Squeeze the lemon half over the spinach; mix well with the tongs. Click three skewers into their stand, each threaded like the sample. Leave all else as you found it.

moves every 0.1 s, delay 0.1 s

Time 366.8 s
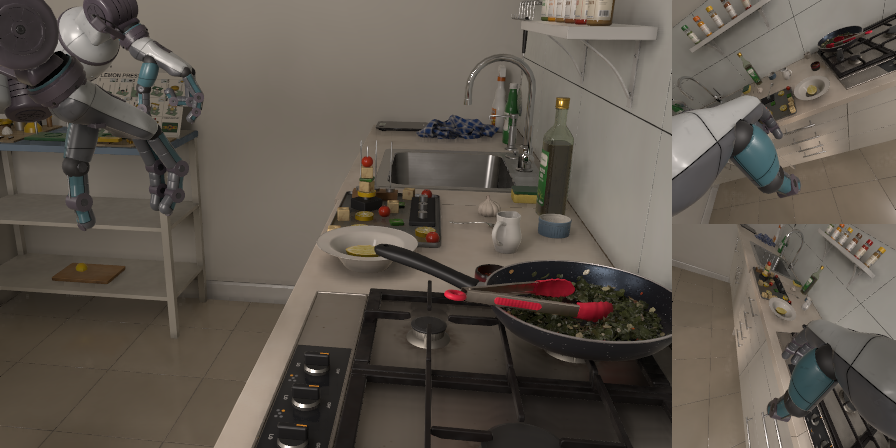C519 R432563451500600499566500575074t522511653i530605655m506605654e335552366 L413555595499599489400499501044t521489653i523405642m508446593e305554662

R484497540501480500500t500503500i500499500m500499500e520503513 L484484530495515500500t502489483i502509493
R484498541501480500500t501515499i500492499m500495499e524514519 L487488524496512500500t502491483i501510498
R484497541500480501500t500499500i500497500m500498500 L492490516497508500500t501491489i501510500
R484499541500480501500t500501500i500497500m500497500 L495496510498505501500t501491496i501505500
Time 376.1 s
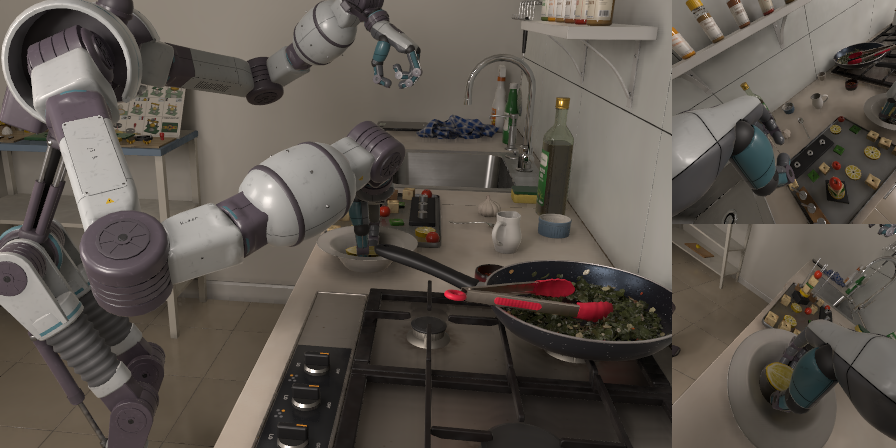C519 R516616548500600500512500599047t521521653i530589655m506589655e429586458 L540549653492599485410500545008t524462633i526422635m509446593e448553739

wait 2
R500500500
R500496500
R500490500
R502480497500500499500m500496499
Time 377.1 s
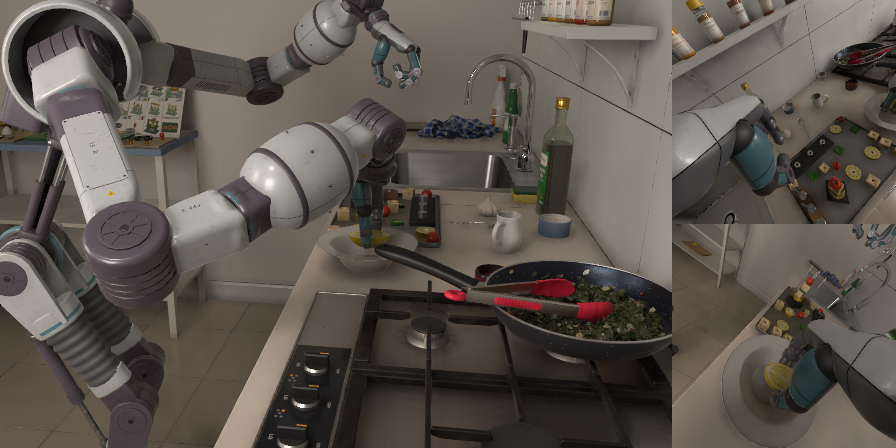C519 R519602544503600499514501599047t521522653i530589655m506589655e433580456 L540549653492599485410500545008t524462633i526422635m509446593e448553739

R526468468497504492500
R528472465497504491500
R530475464496504490500
R531479463496505488500
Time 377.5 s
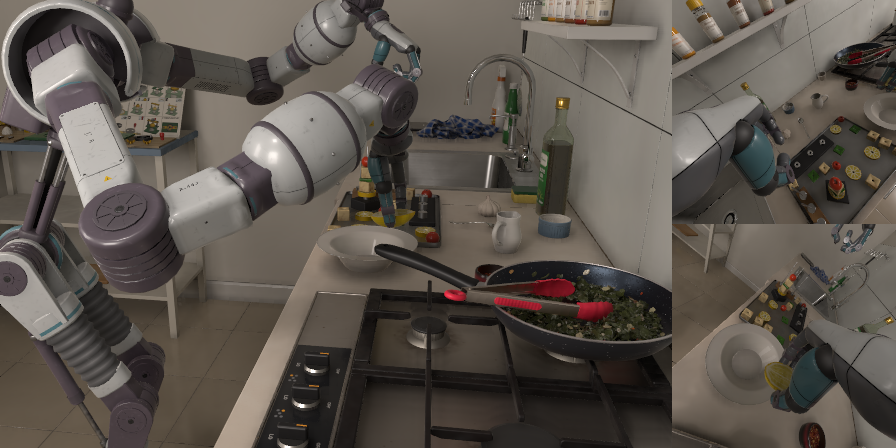C519 R531589531515599494519503598047t521522653i530589655m506589655e433573453 L540549653492599485410500545008t524462633i526422635m509446593e448553739

R532485462495506487500
R533491461495506487500
R534496460495506486500
R534501459495506485500
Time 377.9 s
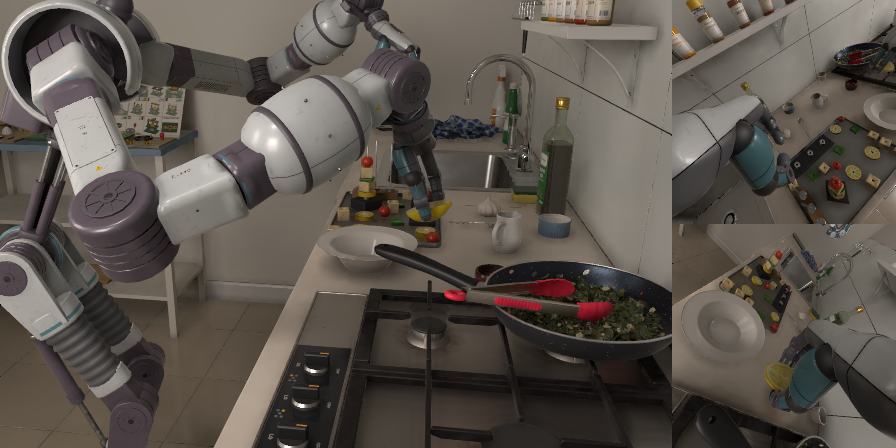C519 R544583516530595487527504596047t521522653i530589655m506589655e432570451 L540549653492599485410500545008t524462633i526422635m509446593e448553739

R534503459494506484500
R535503459494506484500t500510499
R535503459494506484500
R535503459494507484500
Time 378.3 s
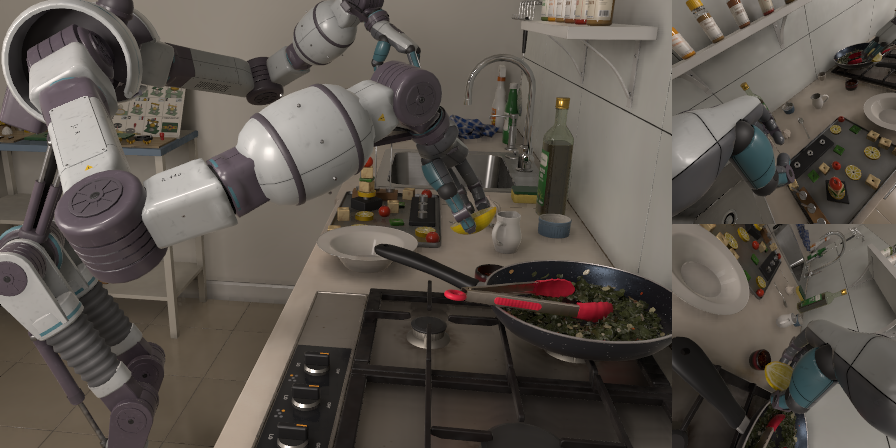C519 R561584496549584476537505593046t521522653i530589655m506589655e428570449 L540549653492599485410500545008t524462633i526422635m509446593e448553739

R535504459494507485500
R535504460495506485500
R534504461495506485500
R529503466495506486500
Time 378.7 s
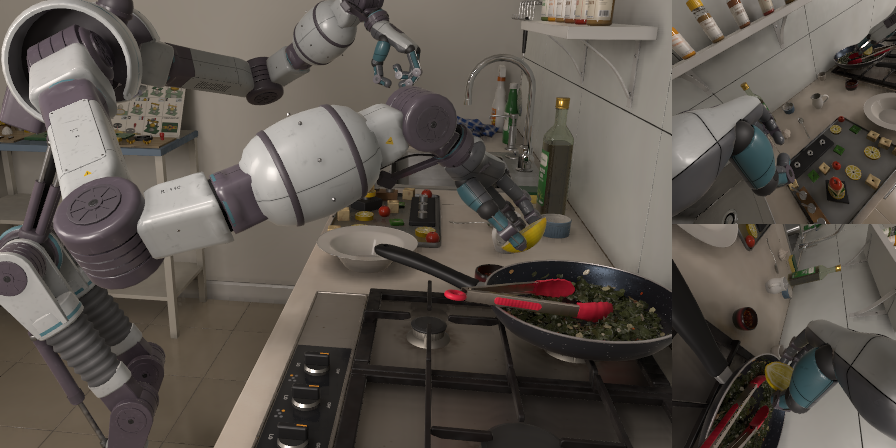C519 R575584480561572467545503589046t521522654i530589655m506589655e428572450 L540549653492599485410500545008t524462633i526422635m509446593e448553739

R524503473495505489500
R517502481496503492500
R511501489498502494500
R505501495
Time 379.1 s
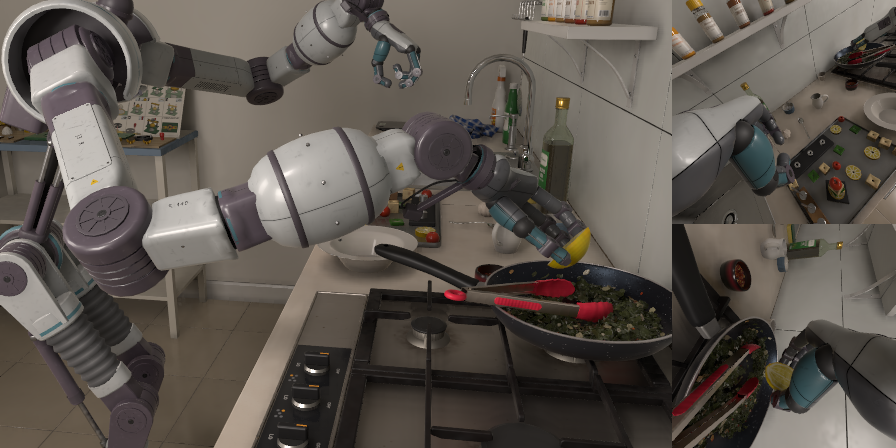C519 R586585467569559458552501586046t521522654i530589655m506589655e429576452 L540549653492599485410500545008t524462633i526422635m509446593e448553739

hold
hold
hold
hold
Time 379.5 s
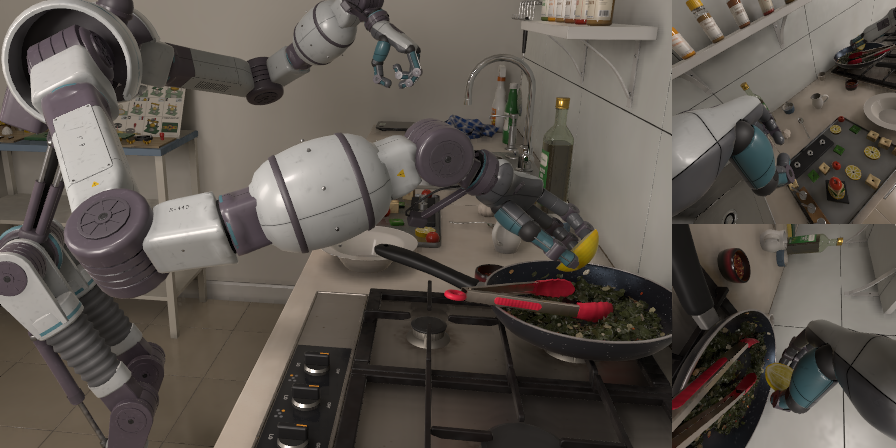C519 R587585466570558457552500585046t521522654i530589655m506589655e429577453 L540549653492599485410500545008t524462633i526422635m509446593e448553739

hold
R495500488t501519497i500488497m500493498
R491500475t502531493i499480495m500489497
R495499468t504540488i499474492m500486495
